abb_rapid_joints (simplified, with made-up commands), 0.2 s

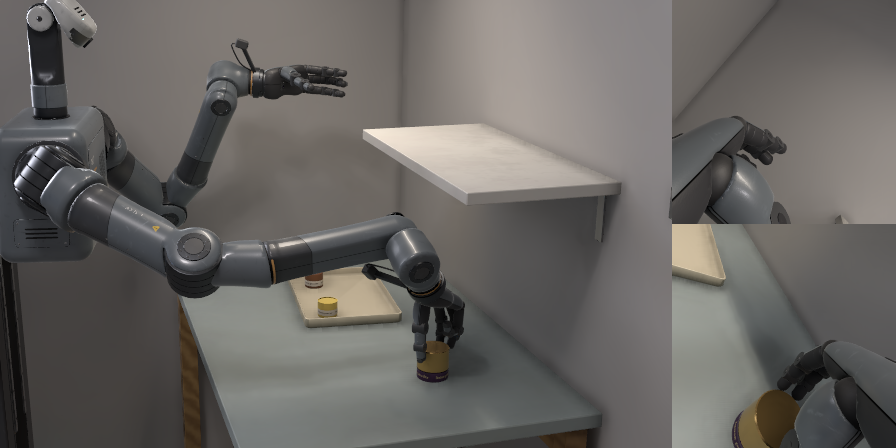R joints 54 39 -28 54 76 -68 -40, 732 -274 59, 0 0 -100, 66 75 0, 66, tips 17 6 124, 27 88 125, 6 89 124, -13 40 67. L joints 25 34 1 136 13 -72 112, 584 236 454, 76 -64 -11, -64 -76 -5, 96, tips 17 13 122, 29 -106 124, 6 -107 125, -18 -107 121. Torso joints 589. Camera 403 -1861 754, 9 96 -28, 100 -10 0
T_ROB_R: MoveAbsJ [53.9,38.6,-28.3,54.4,75.8,-68.1,-40.4], v10, fine, tool0;
T_ROB_R: g_MoveTo 66.0;
T_ROB_R: Set_thumb [16.9,5.8,123.8];
T_ROB_R: Set_index [27.3,87.8,124.7];
T_ROB_R: Set_middle [5.6,88.8,124.5];
T_ROB_R: Set_ring [-13.1,40.2,67.1];
T_ROB_L: MoveAbsJ [25.1,34.1,1.4,136.2,13.3,-72.3,111.5], v10, fine, tool0;
T_ROB_L: g_MoveTo 96.0;
T_ROB_L: Set_thumb [16.8,12.6,122.0];
T_ROB_L: Set_index [29.1,-105.9,123.5];
T_ROB_L: Set_middle [5.6,-106.9,124.6];
T_ROB_L: Set_ring [-18.0,-107.0,121.0];
Set_torso [588.6];

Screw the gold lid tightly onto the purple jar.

T_ROB_R: MoveAbsJ [53.5,38.9,-28.3,55.2,75.7,-68.1,-39.9], v20, fine, tool0;
T_ROB_R: g_MoveTo 50.1;
T_ROB_R: Set_thumb [16.8,12.3,123.8];
T_ROB_R: Set_index [26.8,80.6,124.7];
T_ROB_R: Set_middle [5.6,81.6,124.8];
T_ROB_R: Set_ring [-13.1,40.3,66.8];
